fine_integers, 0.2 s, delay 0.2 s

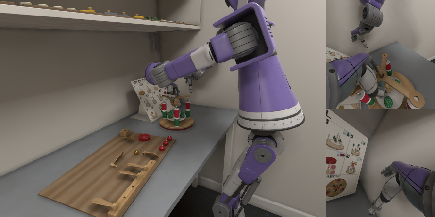R 490 -400 172, 27 -32 -91, 59 -69 42, 96, tips 15 -12 123, 21 106 124, 4 106 125, -13 107 122. L 432 -88 163, -29 2 -96, 5 100 1, 18, tips 18 -24 107, 17 -68 108, 6 -44 65, -11 -42 57. Base. Camera -135 899 501, 53 -78 -33, -84 -54 -4
48992,-39986,17177,25598,9389,2011,9600,1494,-1209,12305,2110,10568,12423,397,10634,12531,-1253,10671,12162,43236,-8835,16295,-673,-28467,-248,1780,1765,-2352,10697,1700,-6850,10796,613,-4414,6466,-1054,-4245,5704,0,0,0

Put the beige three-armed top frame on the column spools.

48993,-39976,17189,25594,9389,2008,9600,1492,-1200,12307,2113,10562,12425,393,10631,12533,-1256,10666,12164,43207,-8859,15255,-674,-28470,-254,296,1741,-2559,10586,1756,-6439,10675,613,-4411,6473,-1052,-4319,5674,-10,17,0
